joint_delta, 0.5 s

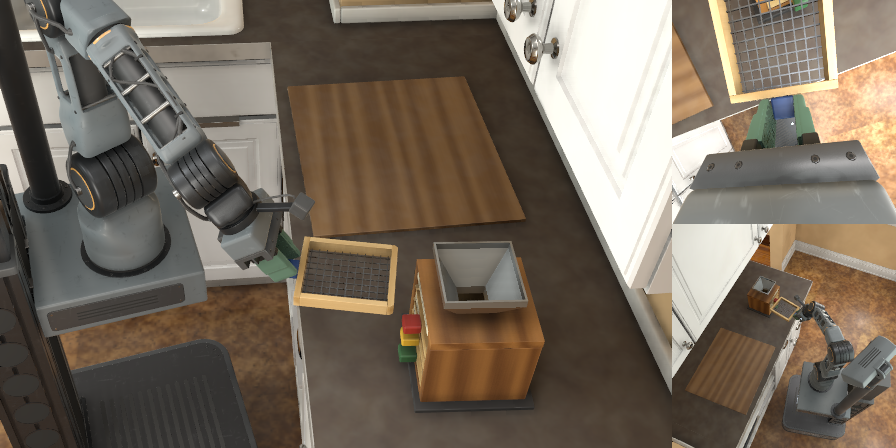R joints 67 -13 129 34 43 -64, 266 -305 146, 51 -23 -83, -41 -91 0, 25. Torso joints 458. Base. Camera 42 -1103 1043, 25 67 -70, 95 -32 3

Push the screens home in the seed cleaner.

R591638368541590322475 B500500500
